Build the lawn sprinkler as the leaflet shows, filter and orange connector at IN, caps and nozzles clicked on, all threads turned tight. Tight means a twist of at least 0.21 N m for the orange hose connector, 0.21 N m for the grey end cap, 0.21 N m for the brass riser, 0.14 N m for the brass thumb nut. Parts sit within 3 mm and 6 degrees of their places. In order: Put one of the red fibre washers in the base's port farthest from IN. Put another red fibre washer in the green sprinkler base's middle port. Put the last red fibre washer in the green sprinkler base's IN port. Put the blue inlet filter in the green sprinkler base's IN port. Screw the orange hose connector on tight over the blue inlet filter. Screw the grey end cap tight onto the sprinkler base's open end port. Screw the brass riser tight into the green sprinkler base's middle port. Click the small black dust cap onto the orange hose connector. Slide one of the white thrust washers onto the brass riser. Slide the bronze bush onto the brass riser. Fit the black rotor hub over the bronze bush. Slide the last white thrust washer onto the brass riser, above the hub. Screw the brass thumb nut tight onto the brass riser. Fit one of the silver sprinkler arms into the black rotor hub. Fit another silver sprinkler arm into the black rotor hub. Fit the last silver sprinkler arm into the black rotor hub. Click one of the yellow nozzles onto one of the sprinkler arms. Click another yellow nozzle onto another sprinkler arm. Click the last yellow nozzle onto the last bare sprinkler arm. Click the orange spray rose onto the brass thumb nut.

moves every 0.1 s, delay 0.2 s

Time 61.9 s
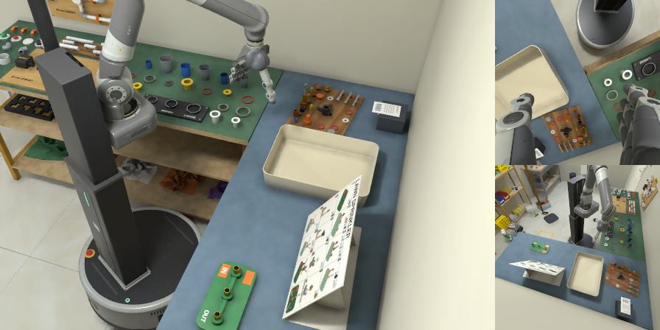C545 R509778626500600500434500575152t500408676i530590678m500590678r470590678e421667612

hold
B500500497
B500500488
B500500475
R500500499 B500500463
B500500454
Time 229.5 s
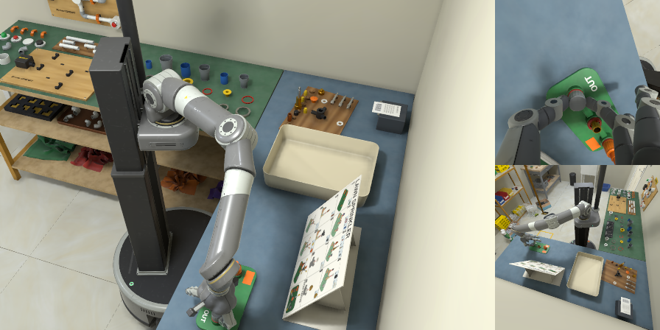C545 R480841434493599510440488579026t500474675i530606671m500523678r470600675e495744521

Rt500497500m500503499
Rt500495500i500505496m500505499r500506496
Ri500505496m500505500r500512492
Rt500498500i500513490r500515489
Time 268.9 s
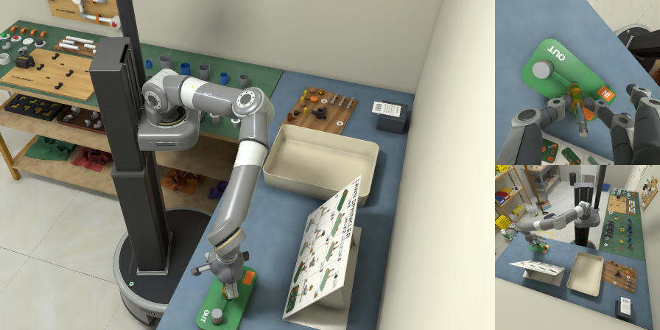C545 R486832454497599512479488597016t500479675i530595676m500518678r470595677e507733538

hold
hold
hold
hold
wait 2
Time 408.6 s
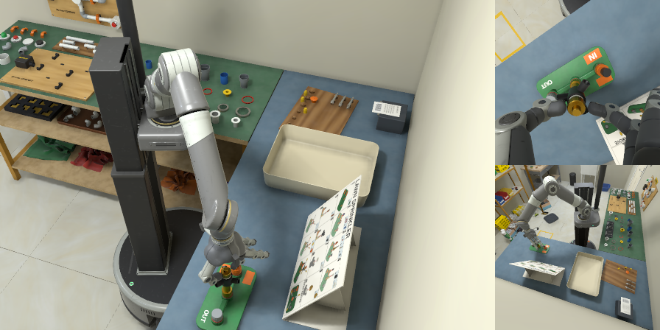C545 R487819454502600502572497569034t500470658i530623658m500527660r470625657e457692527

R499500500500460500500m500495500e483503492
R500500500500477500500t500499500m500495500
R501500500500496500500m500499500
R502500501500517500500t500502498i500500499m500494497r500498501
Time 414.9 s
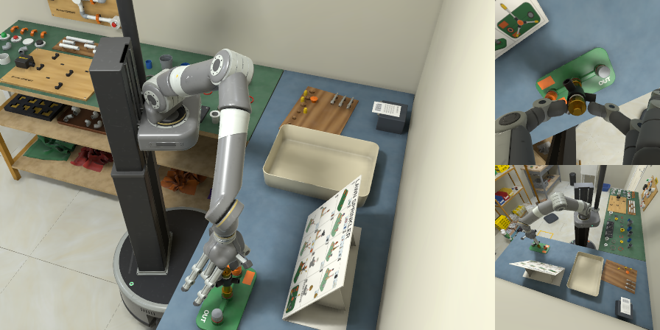C545 R486819454498600497431496427034t500470658i530625657m500527660r470624658e490701541

R500499501500447500500
R500500500500447500500
R501500500500447500500
R500500500500446500500
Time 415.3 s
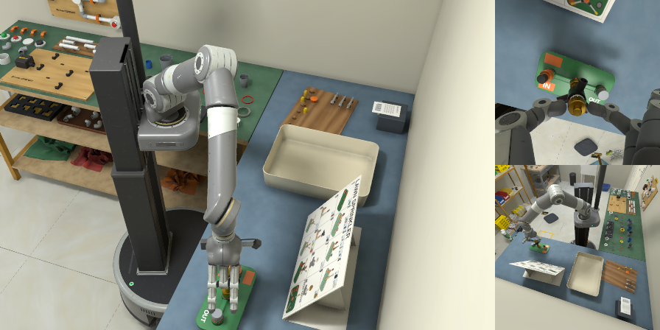C545 R486819454500600496507496400034t500470658i530625657m500527660r470625657e480695538

R500499501500446500500
R500500501500447500500
R500500500500447500500
R500500500500447500500
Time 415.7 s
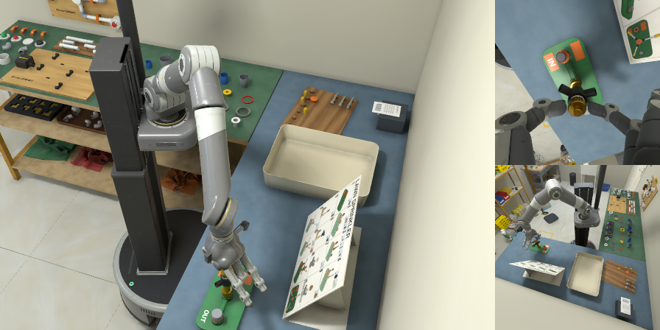C545 R486819454503600497578496438034t500470658i530625657m500527660r470625657e470692534

R500499501500447500500
R500500501501447500500
R500500501501446500500
R499500500500446500500
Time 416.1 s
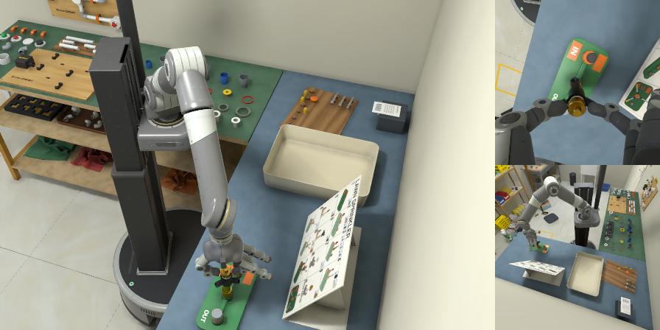C545 R486819454504600500599496515034t500470658i530625657m500527660r470625657e461691530

R499500500499447500500
R500500501500448500500t500504500m500495500e490502494
R500500501501452500500t500505500
R500500500500460500500m500495500
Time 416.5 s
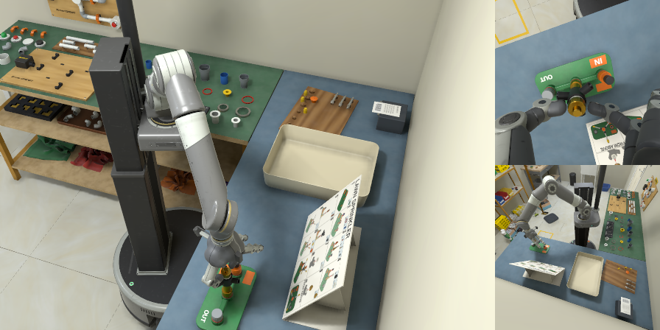C545 R486819454502600502555497583034t500470658i530625657m500527660r470625657e454692526

R500501500500477500500t500499500m500495500e491502496
R501500501500496500500t500500499m500496498
R501500501500517500500t500505497i500497503m500490495r500495504e498500500
R501500500500535500500t500510495i500493506m500485491r500493506
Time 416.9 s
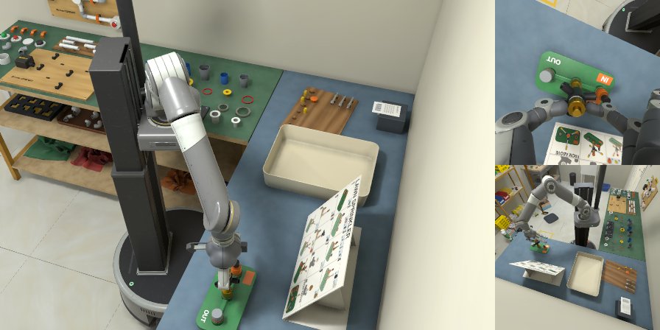C545 R486819454500600503500497600027t500473658i530625657m500523661r470625657e450693524

R500500500500547500500t500511495i500491508m500484491r500493506
R500499500500552500500t500512496i500492507m500483492r500492506
R500499500500554500500t500511496i500492506r500492506
R500499500500555500500i500492506r500492506
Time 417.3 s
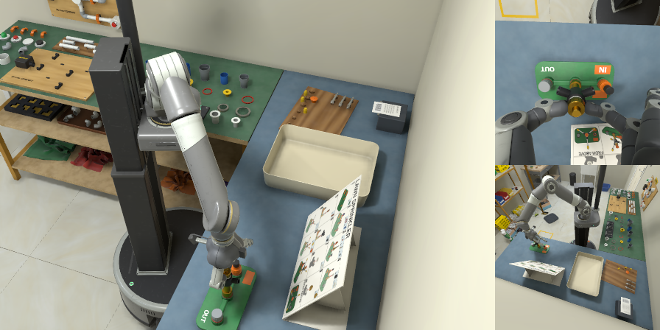C545 R486820454502600503545497589024t500473657i530619662m500520659r470619662e451693525

R500499500500555500500i500494504r500492505
R500500500500555500500i500495504r500492505
R500500500500555500500i500497502r500492505
R499500500500554500500i500498501r500492505
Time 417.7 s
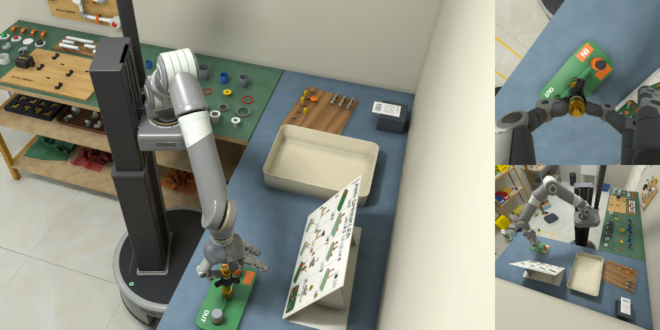C545 R487820454503600501596496526023t500474657i530610669m500521660r470610668e458691528

R499500500500554500500
R499500500500555500500
R499500500500555500500
R499500501500554500500
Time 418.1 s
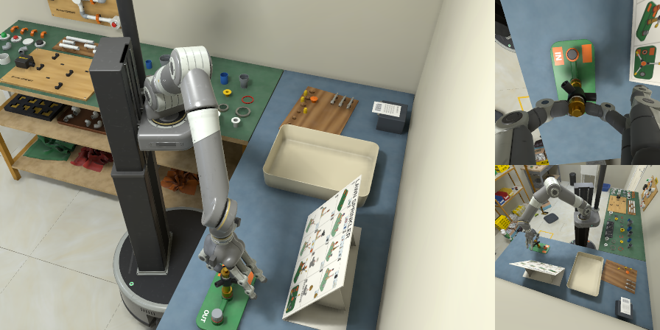C545 R487820454503600498584496446023t500474657i530604673m500521660r470601674e466691532

R499500501500554500500
R499500501500555500500
R499500501500555501500
R499500501500555501500
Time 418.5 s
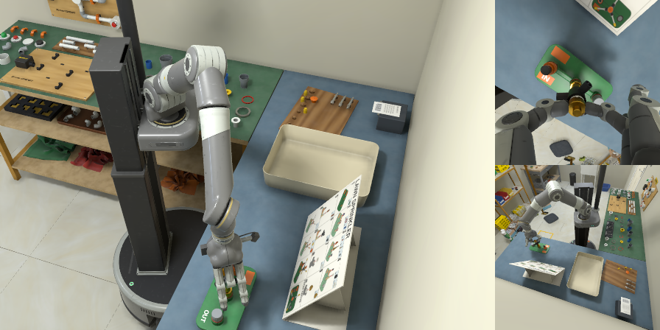C545 R486820454501600496515496401023t500475657i530602674m500521660r470600675e476693536

R499500501500555500500
R499500502500554500500
R499500502500554500500
R499500502500554500500
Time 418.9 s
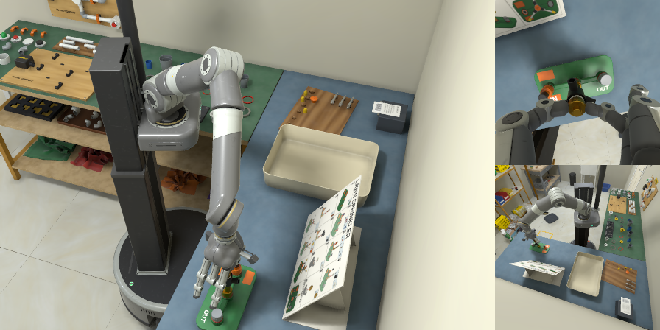C545 R486820454498600497435496424023t500474657i530602674m500521660r470599675e486698539

R499500502500554500500
R499500502500555500500
R500500502500555500500
R500500502500552500500
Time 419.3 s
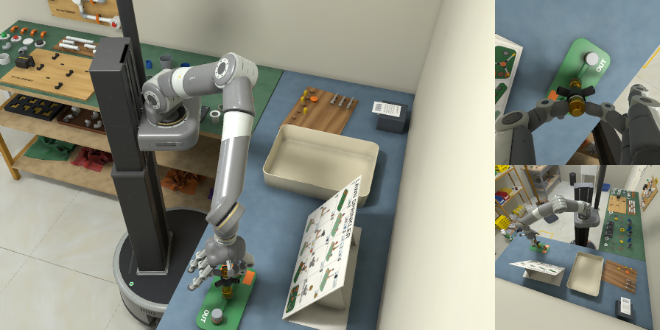C545 R486820454497600500400497497023t500474657i530602674m500521660r470599675e496706542

R500500502500543500500e515519504
R500500501500533500500
R500500501500528500500
R500500501500528500500
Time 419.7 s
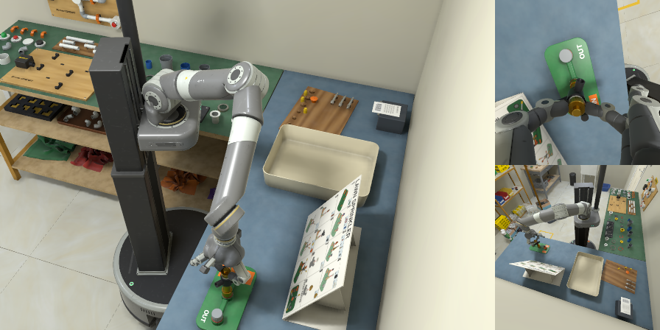C545 R486820454498600502426497567023t500474658i530602674m500521660r470599675e503715544

R500500501500528500500
R500500501500527500500
R500500501500527500500
R500500501500528500500
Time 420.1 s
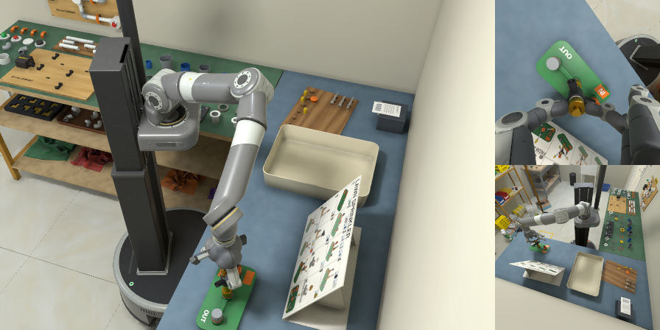C545 R486820454499600503462497593023t500474657i530602674m500521660r470599675e506720544

R500500501500528500500e510518504
R500500501500526500500
R500500501500516500500
hold
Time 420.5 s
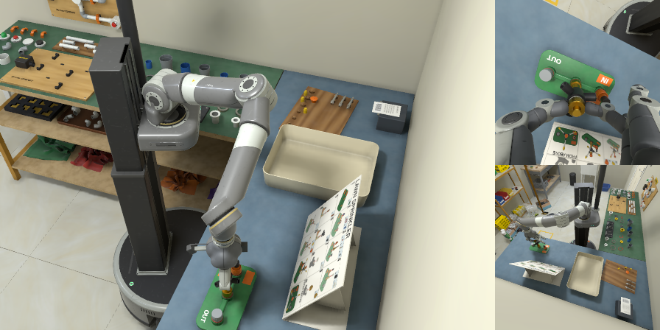C545 R486820454500600503504497600023t500474657i530602674m500521660r470599675e510726545

hold
hold
hold
hold
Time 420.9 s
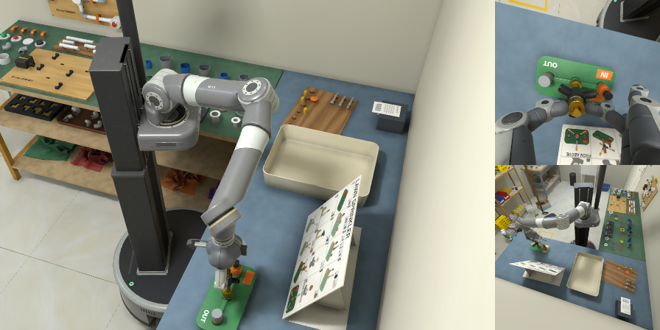C545 R486820454501600503518497598023t500474657i530602674m500521660r470599675e511729545

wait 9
R500500501500513500500
R500500501500523500500
R500500501500516500500
R500500501500506500500
hold
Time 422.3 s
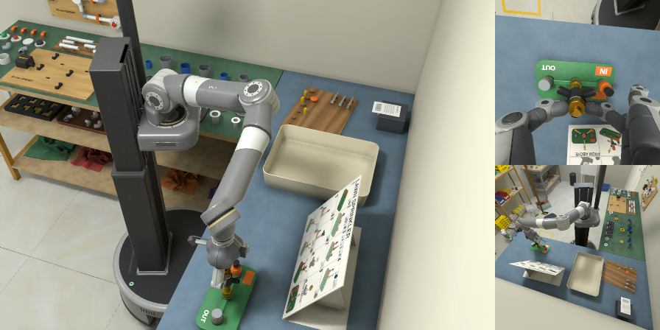C545 R486820454501600503535497594023t500474657i530602674m500521660r470599675e512731545

hold
Rt500508496i500505497m500487494
Rt500503499i500502499m500495498
Rt500499500i500501500m500501500
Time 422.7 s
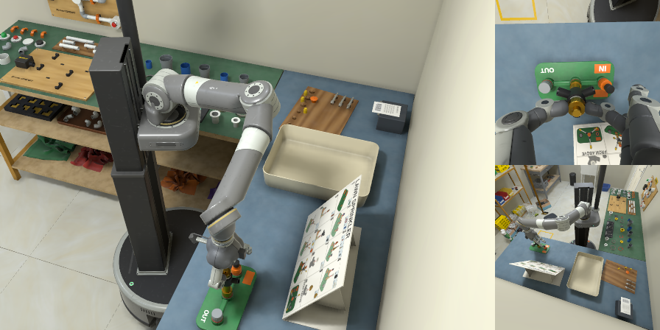C545 R486820454502600503540496592023t500474657i530602674m500521660r470599675e512732545

Rt500498500i500499501m500502500
R500500500t500497500m500503500
Rt500496500m500504500
Rt500495500i500509494m500506500r500512492
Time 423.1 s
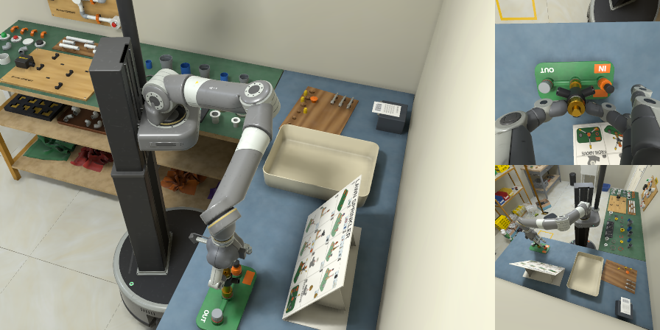C545 R486820454502600503540496592027t500472658i530603674m500523660r470599675e512731545

Rt500497500i500512492r500518488
Rt500499500i500519487m500503500r500519487
Rt500501500i500514490r500515489
Rr500509493
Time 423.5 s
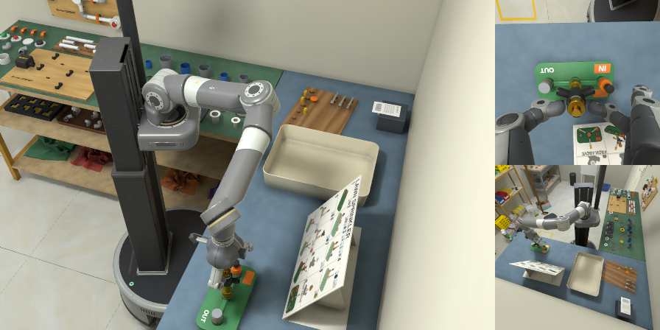C545 R486820454501600503540496592037t500468658i530606671m500528660r470612667e512732545

Rr500506495
R500498500i500505495
R500492500i500505495
R501483502500497500500
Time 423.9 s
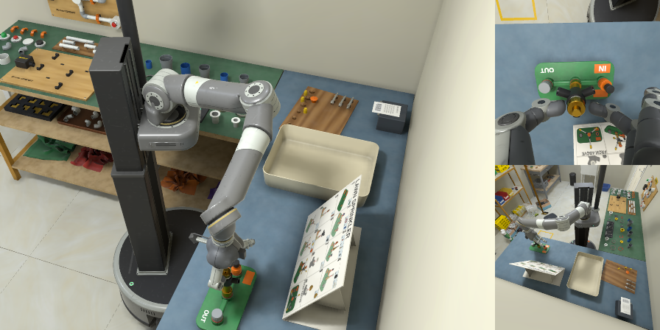C545 R486820454501600503540496592036t500469657i530618663m500528660r470623658e512732545

R505470510501482499500i500508493
R510459520502466498500t500504501i500507494m500496500
R516460531502458497500t500511501m500489500
R521467540502456497500t500503499i500502498m500495498r500499501
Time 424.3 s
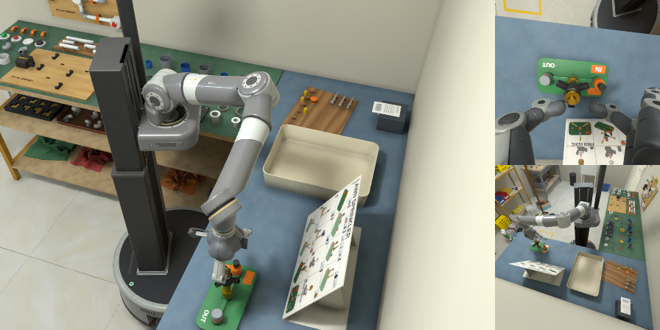C545 R488810457502600504521496598036t500469657i530620661m500528660r470624657e511725548

R525476546502456496500t500501500i500501499m500498500r500500499
R526482548503456496500t500502500m500496500
R527487550503456496500t500502500m500496501r500501499
R527490551502457495500t500504500
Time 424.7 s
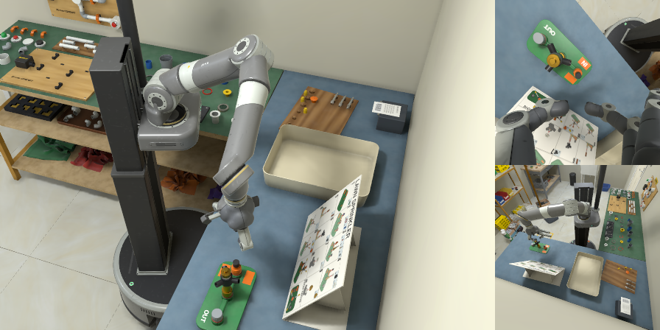C545 R498797475504600508456495590025t500474658i530623659m500522659r470623658e506704562

R527493551502457494500t500505499m500498500
R527495551502457494500t500502499m500496498r500499501
R527497550502457494500t500506497i500498501m500489495r500494505
R528498551502457493500t500500499i500502498m500498499r500499500
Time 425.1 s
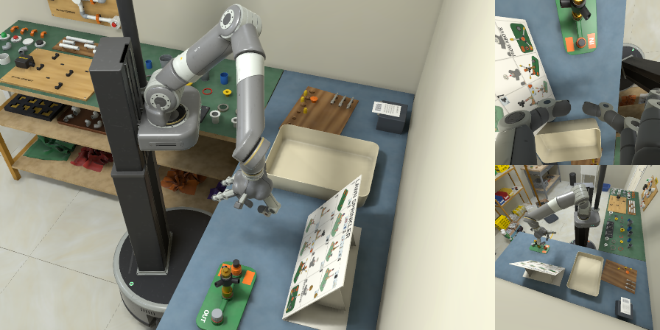C545 R510793497505599513410499543017t500478658i530623659m500518660r470625657e498688578

R527498551502457492500t500504498i500499500m500494497r500496503
R527499550502458492500t500500501i500505496m500506503r500503497
R527501550501458491500i500503497r500503498
R527502550501458491500i500506494
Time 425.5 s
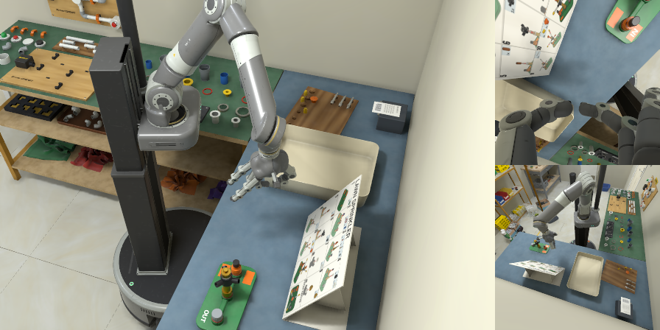C545 R522792520505598517403509477008t500481656i530619662m500512657r470622659e486677587

R526503551501458490500
R527504550501458489500t500500501i500505496
R527504550501459489500
R527504550501459489500
